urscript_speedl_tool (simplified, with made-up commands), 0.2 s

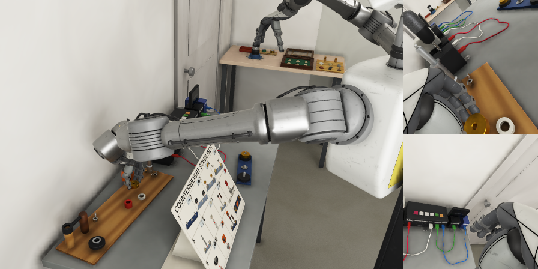R 266 379 1427, 0 100 0, -59 0 80, 104, tips 9 -10 133, 25 112 135, 7 113 135, -11 113 131. L -223 817 1129, 0 100 -1, -38 -1 -93, 31, tips 14 -25 134, 26 -72 135, 7 -72 135, -11 -46 60. Base. Camera 1703, 1 48 88, 100 -3 0

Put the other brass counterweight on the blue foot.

right: speedl(in_tool([0.000, 0.000, 0.000, 0.00, 0.00, 0.00]), a=5)
right: rq_move(0)
right: set_thumb([0.000, 0.000, 0.000])
right: set_index([0.000, 0.000, 0.000])
right: set_middle([0.000, 0.000, 0.000])
right: set_ring([0.000, 0.000, 0.000])
left: speedl(in_tool([0.101, -0.137, -0.062, 0.01, -0.01, 0.68]), a=5)
left: rq_move(215)
left: set_thumb([0.000, 0.000, 0.000])
left: set_index([0.000, 0.000, 0.000])
left: set_middle([0.000, 0.000, 0.000])
left: set_ring([0.000, 0.000, 0.000])
set_base([0.000, 0.000, 0.00])
